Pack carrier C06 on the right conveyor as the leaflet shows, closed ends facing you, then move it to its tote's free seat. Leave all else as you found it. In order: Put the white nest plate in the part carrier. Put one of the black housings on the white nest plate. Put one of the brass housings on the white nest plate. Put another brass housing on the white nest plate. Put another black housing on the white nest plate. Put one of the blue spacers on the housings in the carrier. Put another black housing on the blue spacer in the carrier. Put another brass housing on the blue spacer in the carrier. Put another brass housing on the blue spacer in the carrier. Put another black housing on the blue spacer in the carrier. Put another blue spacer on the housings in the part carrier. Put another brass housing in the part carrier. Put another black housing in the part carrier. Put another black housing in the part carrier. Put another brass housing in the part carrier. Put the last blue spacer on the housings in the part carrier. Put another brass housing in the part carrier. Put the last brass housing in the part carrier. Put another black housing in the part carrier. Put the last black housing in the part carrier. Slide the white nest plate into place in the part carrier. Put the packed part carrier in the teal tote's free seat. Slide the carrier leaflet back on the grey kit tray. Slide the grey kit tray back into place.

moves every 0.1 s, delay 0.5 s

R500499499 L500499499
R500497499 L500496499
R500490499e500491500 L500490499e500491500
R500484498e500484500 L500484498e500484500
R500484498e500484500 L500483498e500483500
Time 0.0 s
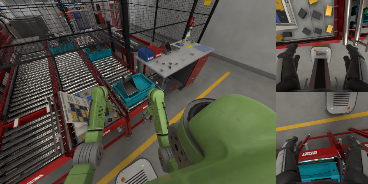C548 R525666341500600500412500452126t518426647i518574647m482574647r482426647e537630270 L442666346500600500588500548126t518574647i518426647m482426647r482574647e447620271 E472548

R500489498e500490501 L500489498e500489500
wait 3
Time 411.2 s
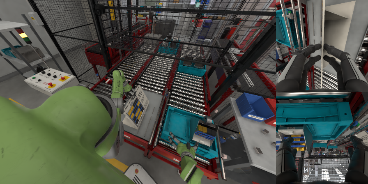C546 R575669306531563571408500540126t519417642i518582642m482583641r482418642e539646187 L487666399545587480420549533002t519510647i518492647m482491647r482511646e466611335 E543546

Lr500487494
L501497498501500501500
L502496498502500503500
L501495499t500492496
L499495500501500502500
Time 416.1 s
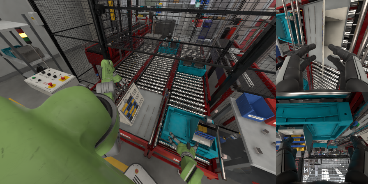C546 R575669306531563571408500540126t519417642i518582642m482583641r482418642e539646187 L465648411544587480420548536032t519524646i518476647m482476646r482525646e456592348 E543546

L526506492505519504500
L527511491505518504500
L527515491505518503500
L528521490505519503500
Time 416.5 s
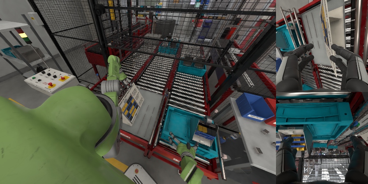C546 R575669306531563571408500540126t519417642i518582642m482583641r482418642e539646187 L475644409532591474428541556052t519535646i518466647m482466647r482534647e463589348 E543546

L529526489505519503500
L529530488505518502500
L528533488506517501500
L527536488506516501500
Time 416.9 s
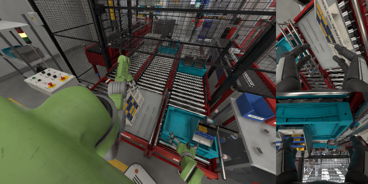C546 R575669305531563571408500540126t519417642i518582642m482583641r482418642e539646187 L484646407520594473443534575065t519541646i518460647m482459646r482541647e473590346 E543546

L526536487505516501500
L526536488506516500500
L527537489506516500500
L527537489506516500500
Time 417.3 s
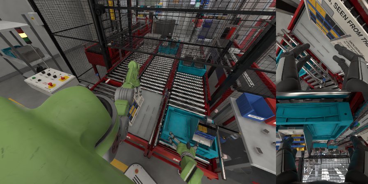C546 R575669306531563571408500540126t519417642i518582642m482583641r482418642e538646187 L498659403507597477469524592066t519541646i518459647m482459646r482541647e481599341 E543546

L526537490506517499500
L525537491507517498500
L525536492507517498500
L522534493506515498500
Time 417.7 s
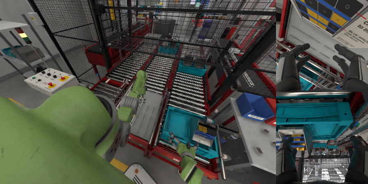C546 R575669306531563571408500540126t519417642i518582642m482583641r482418642e538646187 L510675398501599484493516598066t519541646i518459647m482459646r482541647e488610334 E543546

L517530495505512498500
L511524496503508498500
L505516498502504498500
L501509499
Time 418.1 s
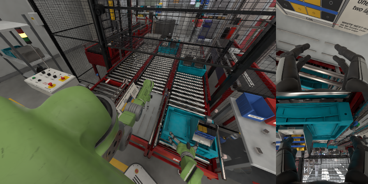C546 R575669306531563571408500540126t519417642i518582642m482583641r482418642e538646187 L521692395498600492519508598066t519541646i518459647m482459646r482541647e493619329 E543546

L499504499
hold
hold
L500499499
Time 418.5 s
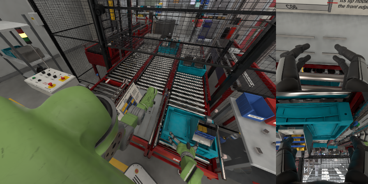C546 R575669306531563571408500540126t519417642i518582642m482583641r482418642e538646187 L529706393499600498537502593066t519541646i518459647m482459646r482541647e496623327 E543546

hold
hold
hold
hold
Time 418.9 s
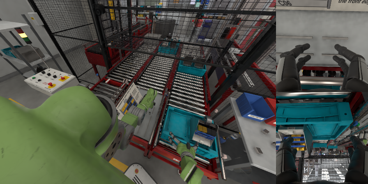C546 R575669306531563571408500540126t519417642i518582642m482583641r482418642e538646187 L529709393500600499538500592066t519541646i518459647m482459646r482541647e496624327 E543546

hold
L499499500
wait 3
L500507498500501501500
L500515499501502501500
L500517499
L500515499
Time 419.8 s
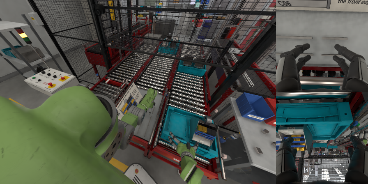C546 R575669306531563571408500540126t519417642i518582642m482583641r482418642e538646187 L529709393500600500538500592066t519541646i518459647m482459646r482541647e496624327 E543546

L500511499
L499506499
L498503499
L498500500
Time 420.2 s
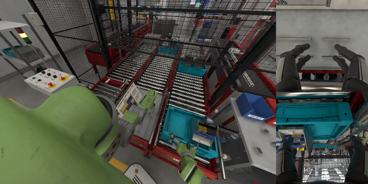C546 R575669306531563571408500540126t519417642i518582642m482583641r482418642e538646187 L529713393499600500540500592066t519541646i518459647m482459646r482541647e497624328 E543546

L496499501
L494499502
L492499504
L490500504500501500500
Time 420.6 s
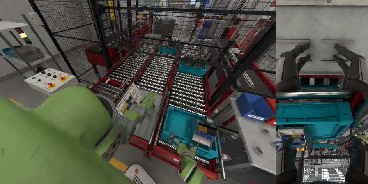C546 R575669306531563571408500540126t519417642i518582642m482583641r482418642e538646187 L529718393499600500540500592066t519541646i518459647m482459646r482541647e498623330 E543546

L488500504
L488500505
L489500505
L490500504t500500501
